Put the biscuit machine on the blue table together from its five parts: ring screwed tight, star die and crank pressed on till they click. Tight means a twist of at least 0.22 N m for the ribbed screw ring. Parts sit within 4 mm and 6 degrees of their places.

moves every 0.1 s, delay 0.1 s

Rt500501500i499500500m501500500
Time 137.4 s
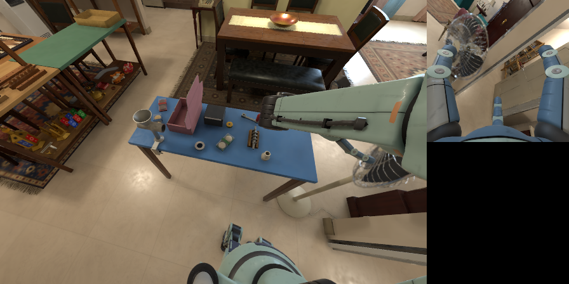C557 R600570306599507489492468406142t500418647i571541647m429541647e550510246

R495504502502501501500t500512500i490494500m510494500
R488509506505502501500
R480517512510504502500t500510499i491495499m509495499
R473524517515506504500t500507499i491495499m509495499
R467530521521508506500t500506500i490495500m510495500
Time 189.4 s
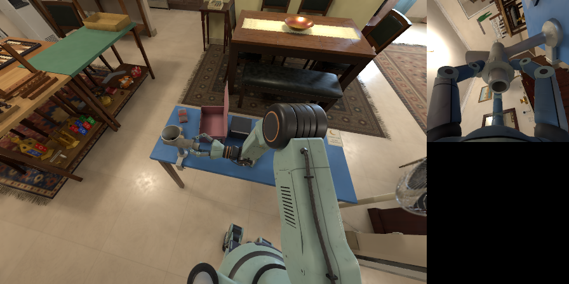C557 R476651339403500523481550416050t500467646i529515646m472516646e544566303

R497499500446499512500i469483484
R497499500446500512500
R497499500445500512500
R497499500445500513500
R497499500447500513500
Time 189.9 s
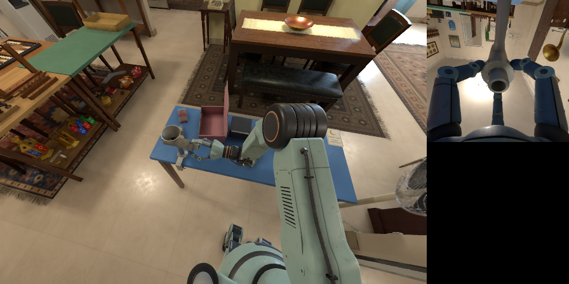C557 R475650339403501522480450415050t500467646i529515646m472516646e543565302

R497499500454499511500
R497499500465499508500
R498499500480500505500
hold
hold
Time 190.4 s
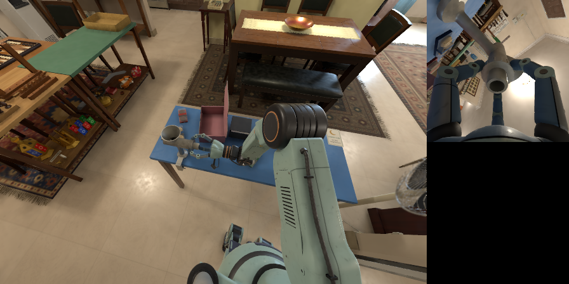C557 R475650339403500522493405470050t500467646i529515646m472516646e543565302

R500500500500500500500
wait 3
R498499500t500523491i474485488m527481486
R497499500502499500500t500510497i488493496m512492496
R497499500509499498500t500499500i501500500m499500500
R498500500519500496500t500498500i502501500m498502500
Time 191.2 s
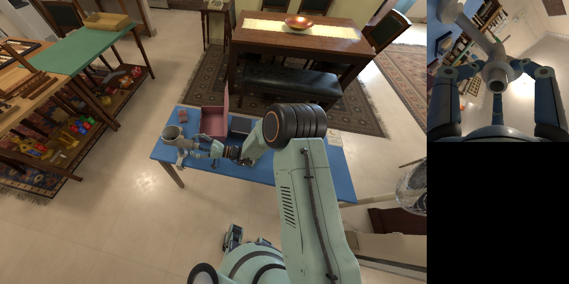C557 R475650339402500522493405470050t500466646i529515646m471515646e543566303

R498500501535500492500t500496500i504502500m497503500
R498500501548500489500m497503500
R500499500553500488500i503502500
R500500500555500488500i502502500m498501500
R500500500555500488500t500499500i502502500m498501500
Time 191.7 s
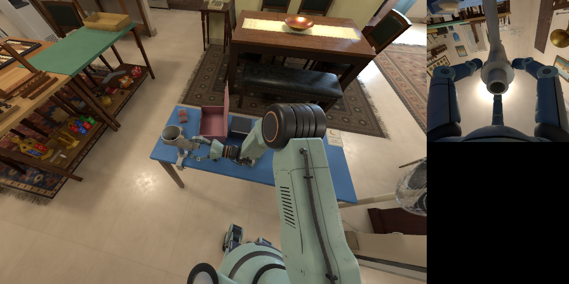C557 R475650339402500522481448417060t500461646i533518646m467519646e543565302

R500500500555501488500t500499501
R501500500555501488500
R500500500556500487500
R500500500556500487500t500499500
R500500500554500488500
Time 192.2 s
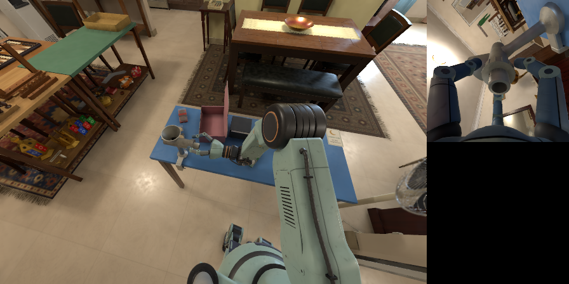C557 R475650339402500522481550415064t500460647i535520646m465520646e543565302

R500501500556500487500
R500500500555500487500
R500500500555500488500
R500500500555500488500
R500500500556500488500
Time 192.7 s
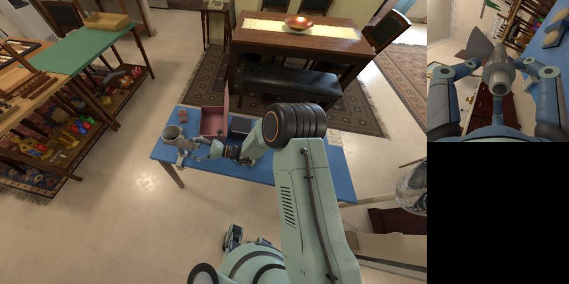C557 R475650339402500522500600500064t500459647i535520646m465520646e543565303

R500500500555500488500
R500500500554500488500
R500500500554500488500
R500500500554500488500
R500500500556500487500
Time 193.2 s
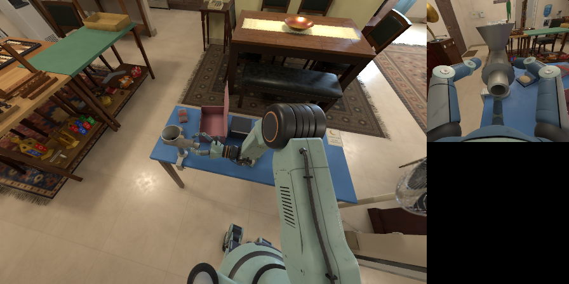C557 R475650339402500522519549585064t500459647i535520646m465520646e543566303

R500500500556500487500
R500500500555500488500
R500500500555500488500
R500500500556500487500
R500500500554500488500
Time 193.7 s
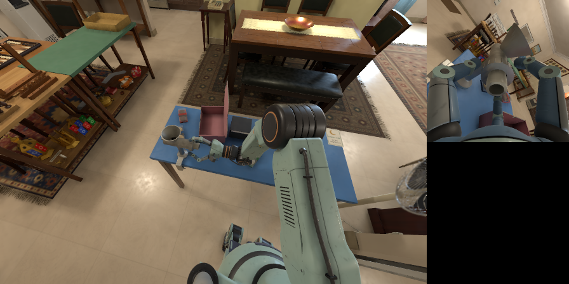C557 R475650339402500522518447583064t500459647i535520646m465520646e543566303

R500500500553500488500
R500500500546501490500
R500500500536500492500
R500500500520500495500
hold
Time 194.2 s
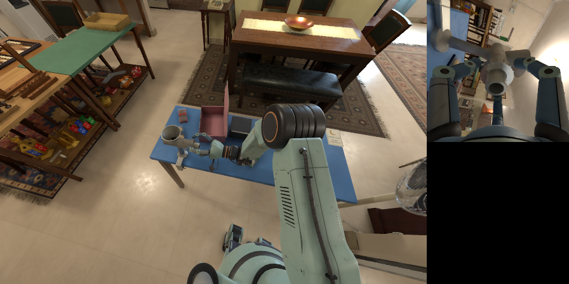C557 R475650339402500522502401511064t500459647i535520646m465520646e543566303

hold
hold
Rt500505500i496498500m504498500
hold
Rt500505500
R500500500499500500500t500505500i496498501m504498501
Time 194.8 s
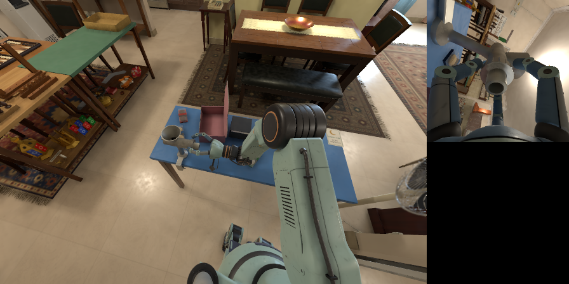C557 R475650339402500522501400505058t500463647i532518646m468518646e543565302

Rt500500499
R500500500498500501500t500499500i496498500m504498500
R500500500495500501500t500506499i494497498m506497498
R500500500491500502500t500517495i481490492m519489492
R500500500481500504500t500526490i470483484m530482484
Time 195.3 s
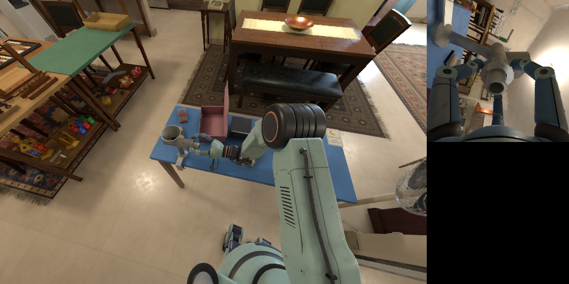C557 R475650339402500522502400509054t500464647i530516647m470518647e543565303

R500500500470500507500t500528488i467482481m533480481
R500500500459500510500i467482482
R500500500451500511500t500527489
R501499500447500512500m533481482
R501499499446500513500
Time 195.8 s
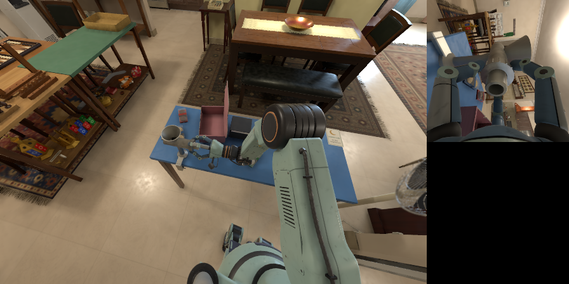C557 R475650339402500522514425565050t500467646i528516646m472517646e543566302

R500500499446500513500
R500499499445500513500
R501499499446500513500
R501499500446499513500
R500499500446499513500
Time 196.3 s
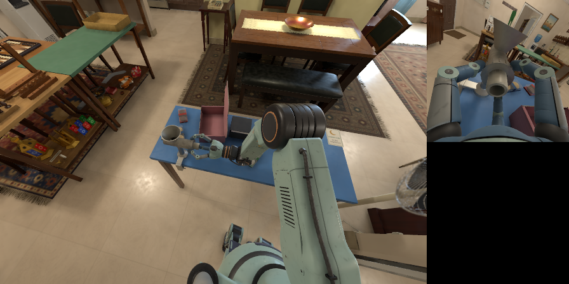C557 R475650339403500522522519596050t500467646i528516646m471517646e543566302

R500499499446500512500
R501499499446500512500
R501499499445500513500
R500499500446500513500
R500499500447500512500
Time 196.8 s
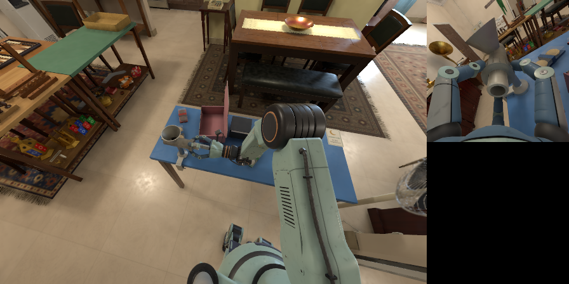C557 R475650339402500522507595532050t500468646i528517646m472518646e543566302

R501499499447500512500
R500499499447500512500
R500499500446500513500i467483482
R501499500446500513500
R500499500446500513500
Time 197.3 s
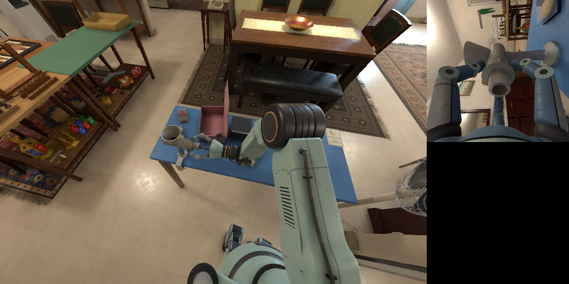C557 R474651339403500522486577437050t500468646i529517646m472518646e543566302

R500499499446500512500
R501499499446500512500
R500499500446500513500
R500499500446500513500
R501499500446500513500
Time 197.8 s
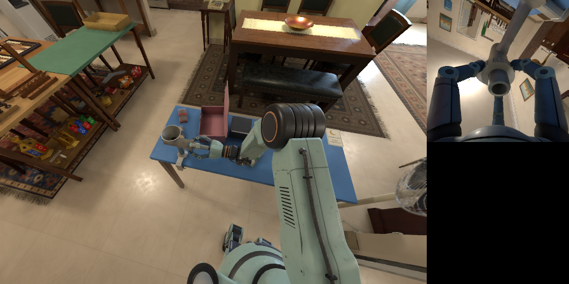C557 R474651339402500522478483404050t500468646i529516646m473518646e543566302

R500499500446500512500
R500499500448500512500i465484482
R501499500458500510500
R501499500472500507500
R501499500485500504500
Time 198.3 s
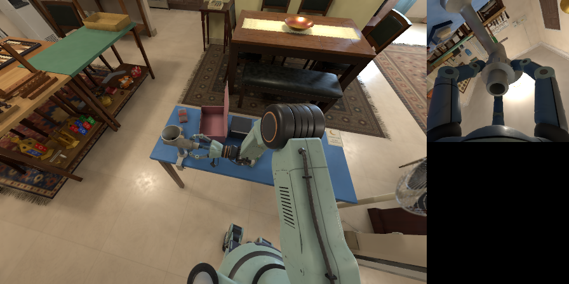C557 R474651339402500522490410458050t500467646i529516646m472518646e543566302

R501499500495500501500
hold
hold
Rt500514496i481491493m518490493
R501499500502500500500t500501500i499500500m501500500
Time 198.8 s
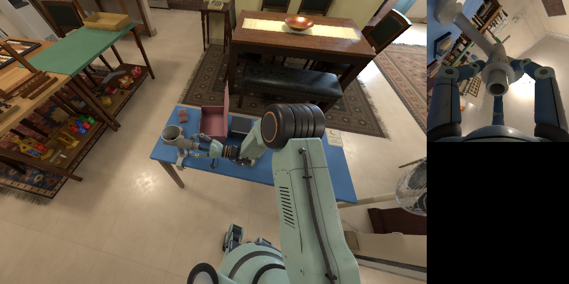C557 R474651339402500522493405471050t500467646i529516646m472517646e543566302

R501499500509500498500t500498500i502501500m498501500
R500499500519500496500t500497500i503502500m497502500
R500499500535500492500t500495500i505503500m495503500
R500500500548500489500t500495500
R500501500554500488500i503502500m496501500
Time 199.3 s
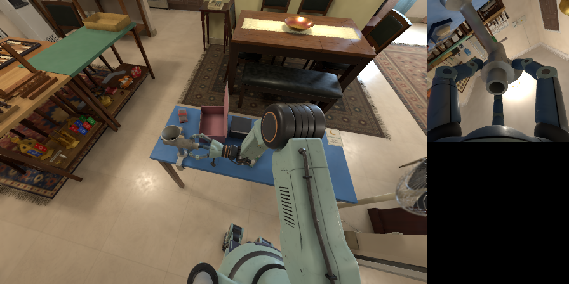C557 R474650339402500522487418444058t500462646i532518646m469519646e543565302

R500501500555500488500t500499500
R500500500555501487500
R500500499556501487500
R500500499555500488500
R500500500554500488500
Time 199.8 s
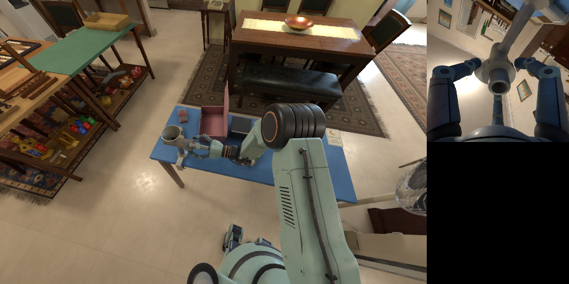C557 R474650339403500522478510403065t500459646i535520646m465520646e543565302

R500500501556500487500
R500500500556500487500
R500500500555500487500
R500500500554500488500
R500500500555500488500
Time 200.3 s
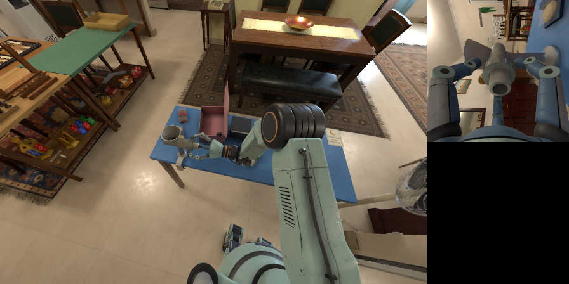C557 R474650339402500522491591460065t500459646i535520646m465520646e543565302

R500500500554500488500
R500500500556500487500
R500500500555500488500
R500500500554500488500
R500500500554500488500
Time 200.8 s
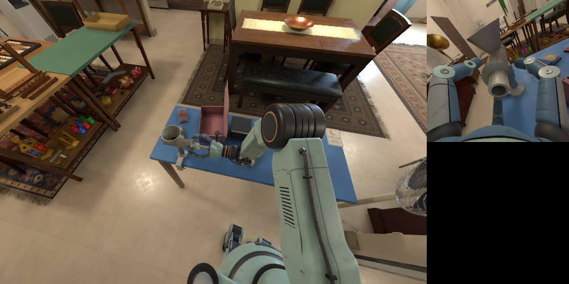C557 R474650339402500522513580559065t500459646i535520646m465520646e543566303

R500500500555500488500
R500500500556500487500
R500500500555500487500
R500500500555500488500
R500500500555500488500
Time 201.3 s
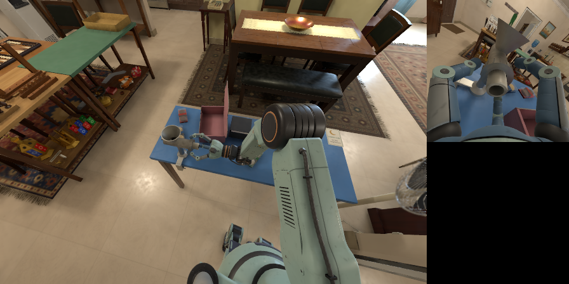C557 R474650339402500522522487597065t500459646i535520646m465520646e543565302

R500500500555500488500
R500500500556500487500
R500500500554501488500
R500500500545500490500
R500500500534500492500
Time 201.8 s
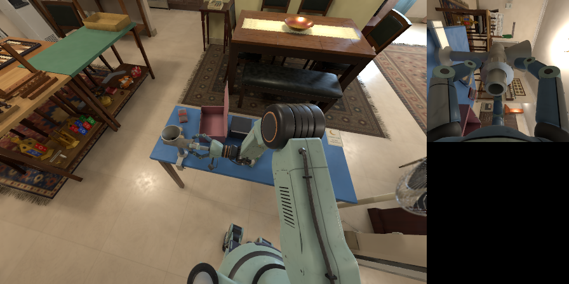C557 R474650339402500522508407536065t500459646i535520646m465520646e543566303

R500500500519500495500
R500500500507500498500
hold
hold
R500500500499500500500t500505500i496498500m504498500
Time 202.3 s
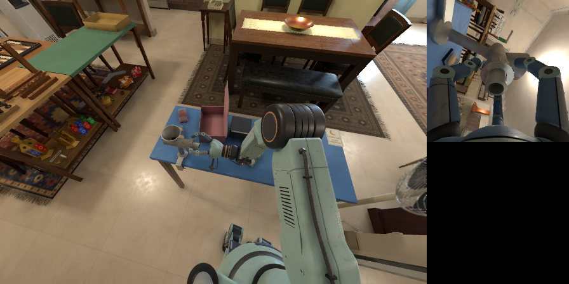C557 R474650339402500522500400503065t500459646i535520646m465520646e543566303

hold
R500500500499500500500t500505500i496498500m504498500
Rt500505500i496498500m504498500
R500500500499500501500t500499500i496498500m504498500
R500500500498500501500t500499500i496497500m504498500
